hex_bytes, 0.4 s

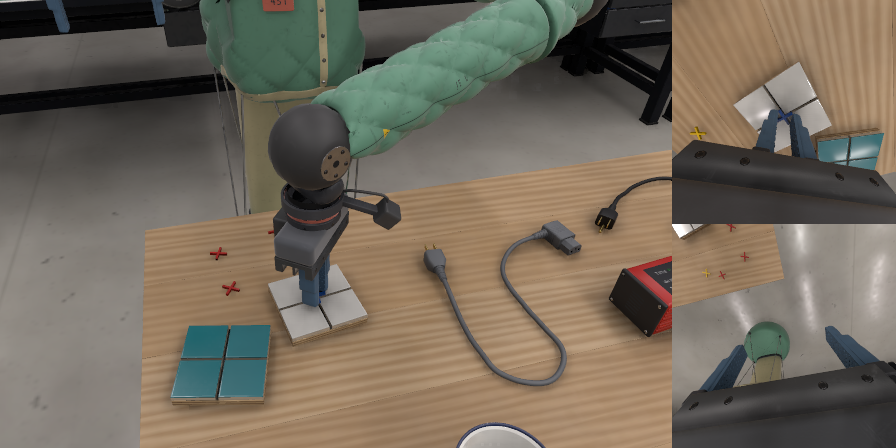R -294 226 710, 0 100 0, -97 0 -26, 110. L -24 488 473, 0 100 0, -38 0 -93, 19. Camera 521, 0 63 78, 100 0 0

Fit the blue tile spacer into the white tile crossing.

800800800800800800000806805837800800800E6E
